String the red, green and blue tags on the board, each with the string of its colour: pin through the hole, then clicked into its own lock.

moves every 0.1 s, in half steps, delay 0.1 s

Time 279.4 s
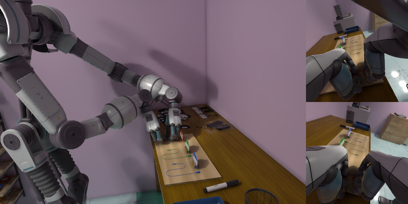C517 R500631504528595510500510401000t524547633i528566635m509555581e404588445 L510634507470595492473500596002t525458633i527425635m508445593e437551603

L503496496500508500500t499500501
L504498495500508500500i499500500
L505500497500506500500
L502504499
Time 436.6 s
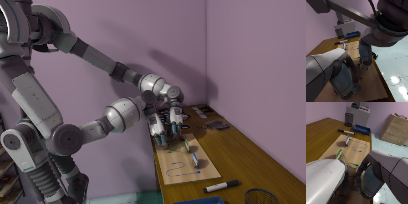C517 R505628486528595510499511401000t524548633i527568635m509555581e407587430 L510629499467593486473505596003t524459633i527425635m509446592e440551600

hold
L496510497501504502500
L495518498502508504500
L495522498502508504500
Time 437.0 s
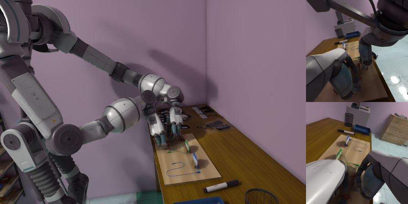C517 R505628486528595510499511401000t524548633i527568635m509555581e406587430 L510630499467593486474505596003t524459633i527425635m509446592e440551599

L496520500
L496516502
L498512501
hold
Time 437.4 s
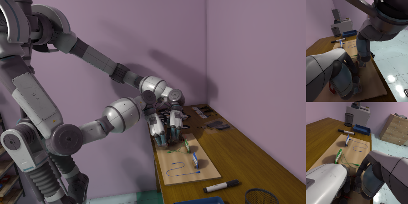C517 R505628486528595510499511401000t524548633i527568635m509555581e406587430 L509634499465593488478504597002t524458633i527425635m509446592e441552597

hold
L497508499500502500500
hold
Lt499502502
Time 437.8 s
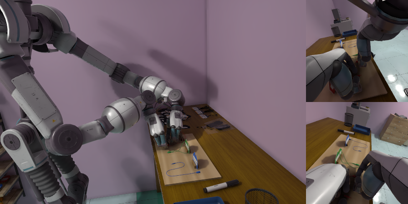C517 R505629486528595510499511401000t524548633i527568635m509555581e406587430 L509634499465593489478504597002t525457632i527425635m509446592e441552596

Lt499499502i500501501
R502500499 Lt499496502i500504501
Lt499496501
L499508498i500505500
Lt499497501i501506500
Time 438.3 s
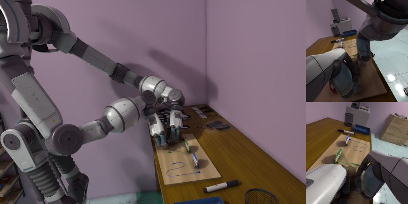C517 R505629486528595510499511401000t524548633i527568635m509555581e406587430 L509634500465593489478503598000t525456633i527427636m509446592e441552596

hold
Li501504500
Lt499497501
hold
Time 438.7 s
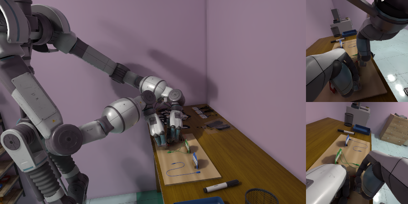C517 R505629486528595510499511401000t524548633i527568635m509555581e406587430 L509634500465593489478504598000t525452633i528434636m509446592e441552596

Lt499497501
Lt499501500i500502499
Lt499498498i500505497m500500498
Lt500495497i501508495m500501496
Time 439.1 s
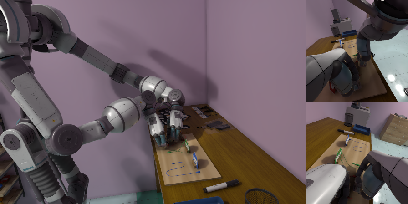C517 R505629486528595510499511401000t524548633i527568635m509555581e406587430 L509634499465593489478504598000t525451633i528434636m509446592e441552596

Lt500493497i502509495
Lm500500496
Lm500500496
Lm500500496
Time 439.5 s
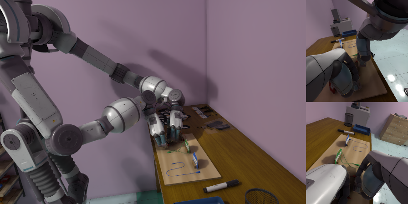C517 R505629486528595510499511401000t524548633i527568635m509555581e406587430 L509634499465593489478504598000t525452632i528435636m509447589e441552596

Lm500500496
hold
Lm500500496
hold
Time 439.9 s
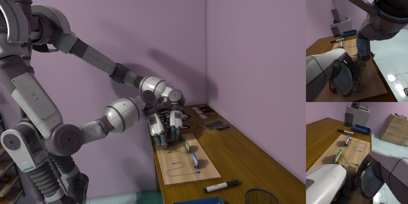C517 R505629486528595510499511401000t524548633i527568635m509555581e406587430 L509634499465593489478504598000t525451632i529435636m509446583e441552596

hold
Lm500499498
hold
hold
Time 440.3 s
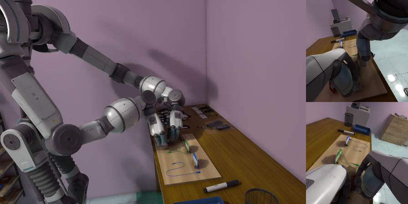C517 R505629486528595510499511401000t524548633i527568635m509555581e406587430 L509634499465593489478504598000t525451632i529435636m509446580e441552596

Lm500499499
L499504498
L500500500
L501498502
L502496504493498495500
L505496504485498490500t499496498i500506496
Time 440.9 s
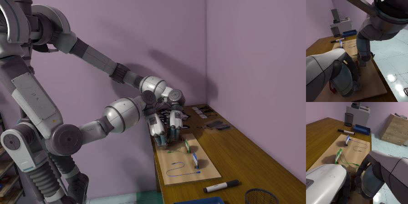C517 R505629486528595510499511401000t524548633i527568635m509555581e406587430 L509634499465593489478504598000t525451632i529435636m509445579e441552596

L501500506485498490500i500505497
L503500505488500490500t500497499i500504497
L501502502493500495500t500498499i501504498
Lm500500501
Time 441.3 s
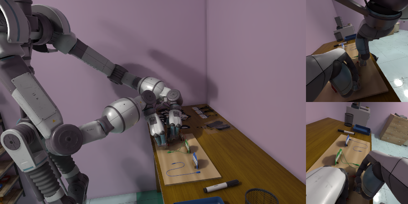C517 R505628486528595510499511401000t524548633i527568635m509555581e406587430 L510633500472594480478514597000t524452632i528435636m509445579e436554599

hold
Lt500497499
hold
hold
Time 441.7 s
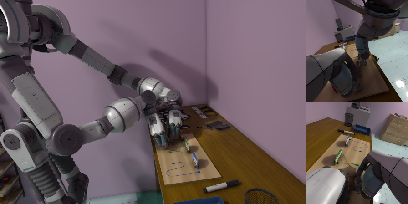C517 R505629486528595510499511401000t524548633i527568635m509555581e406587430 L510633500473594479478516596000t524452632i528435636m509445579e436555599

R496502509500494500500
R490504519500488500500
R484504529499484498500
R480504535499480498500e494502489
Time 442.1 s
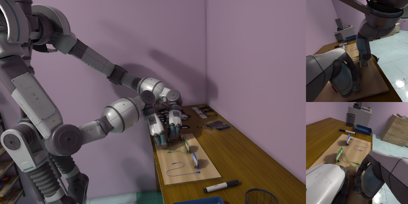C517 R504629488528595511503511401000t524548633i527568635m509555581e406587430 L510633500473594479478516596000t524452633i528435636m509444580e436555599

R484504534500482500500e498500492
R491506530500486500500i501497498e499500498
R495506525502492499500
R497506520
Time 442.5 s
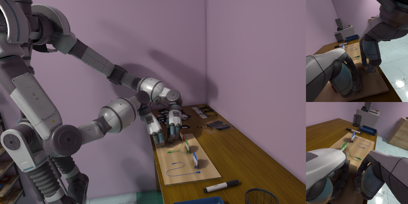C517 R501630495527595514516510402000t524548633i528568635m509555581e405587429 L510633500473594479478516596000t524452633i528435636m509444580e436555599

R499504519
R500502518i500497499
R501504515
R501502511
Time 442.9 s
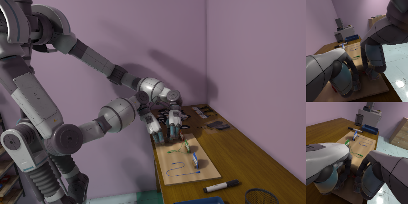C517 R500631498527595515517510402000t524548633i528568635m509555581e405587432 L510633500473594479478516596000t524452633i528435636m509444580e436555599

hold
hold
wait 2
R500502500
R502502499
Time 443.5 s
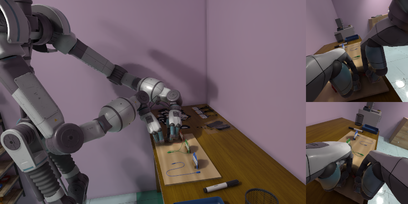C517 R500631500527595515517510402000t524548633i528567635m509555581e406587433 L510633500473594479478516596000t524452633i528435636m509444580e436555599

hold
L497500499
R502500499
hold
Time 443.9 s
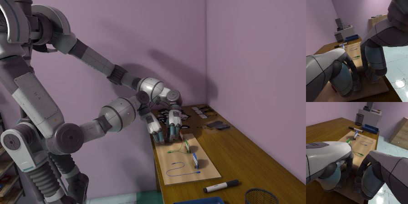C517 R501631500527595515517510402000t524548633i528567635m509555581e406587433 L510633500473594479478516596000t524452633i528435636m509444580e436555599

R504500500
hold
hold
R500502500t502504499i501496498 Lt501495498i501505497
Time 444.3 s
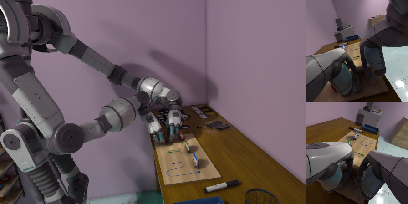C517 R501631500527595515517510402000t524548633i528567635m509555581e406587433 L510633500473594479478516596000t524452633i528435636m509444580e436555600

Rt502505498i501495497m500500499 L497500499t501494498i501506496m500500499
Rm500500498 Lt501493497i501507495
R503500501t502507497i501494497 L496502500i501508495
Lt502492497
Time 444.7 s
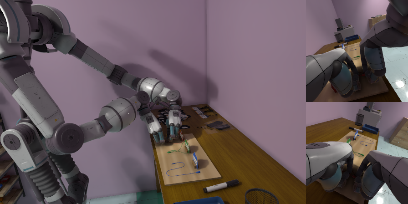C517 R501631500527595515517510402000t524548634i528567635m509555580e406587433 L510633500473594479478516596000t524452633i528435636m509444579e436555600

Li502509495
Rm500501499
hold
Lt502491495i502511493m500500501
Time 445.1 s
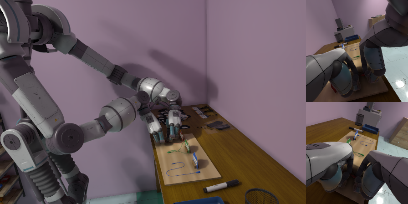C517 R501631500527595515517510402000t524548634i528567635m509555579e406587433 L510633500473594479478516596000t524451633i528435636m509445579e436555600

Lt503484491i503517488
L495500498t503480487i504521484
Lt504480487
Lt504479488i505522484m500500499
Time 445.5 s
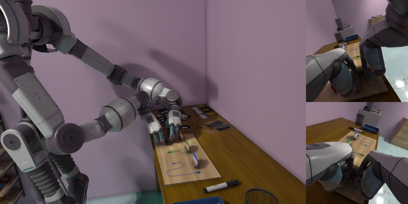C517 R501631500527595515517510402000t524548634i528567635m509556578e406587433 L510633500473594479478516596000t524451633i528435636m509445579e436555600

hold
hold
R505502502t503510495i502491495m500500501
R507502501t503512494i502489494
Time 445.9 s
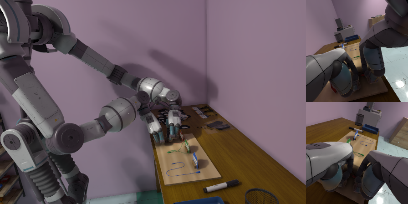C517 R501631500527595515517510402000t524548634i528567635m509556578e406587433 L509633500473594479478516596000t523451633i528435637m509445579e435555600

R509502500t503513493i502488493
R509502500
R510502502m500500499
hold
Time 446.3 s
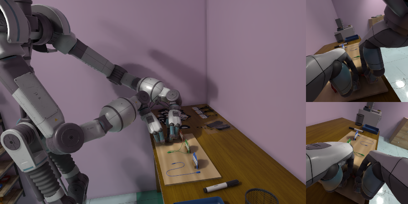C517 R501631500527595515517510402000t524548634i527567635m509556579e406587433 L510633500473594479478516596000t523450633i528435637m509445579e436555600

hold
R507502501
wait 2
R509502500t505519489i504483489m500500501
Rt505522487i504480487
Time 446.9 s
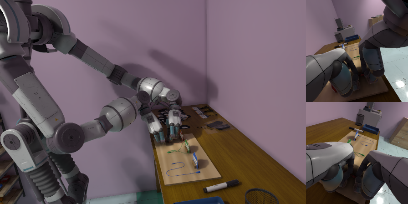C517 R502631500527595515517510402000t523548634i528567635m509556578e406587433 L510633500473594479478516596000t523450633i528434637m509445579e436555600

R512502501
hold
Ri504480486m500500499
hold
